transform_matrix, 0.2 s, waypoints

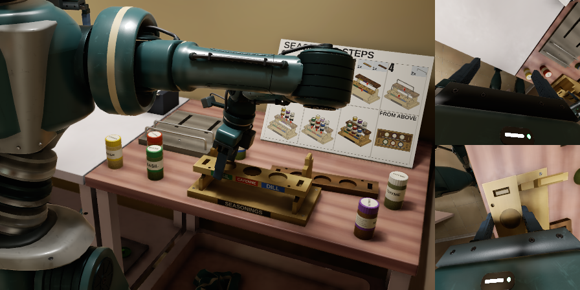R 255 -353 896, 7 21 -97, 97 -26 1, 57. L 484 111 1119, 0 0 -100, 0 -100 0, 110. Base. Camera -719 -487 1446, 88 14 -45, 16 -99 2
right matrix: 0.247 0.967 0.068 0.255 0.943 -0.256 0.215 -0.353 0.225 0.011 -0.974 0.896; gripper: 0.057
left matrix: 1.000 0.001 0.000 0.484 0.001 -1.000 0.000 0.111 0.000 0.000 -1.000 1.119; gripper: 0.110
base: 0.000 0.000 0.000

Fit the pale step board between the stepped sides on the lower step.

right matrix: 0.249 0.966 0.065 0.254 0.943 -0.257 0.213 -0.353 0.223 0.008 -0.975 0.877; gripper: 0.047
base: -0.001 0.000 0.000
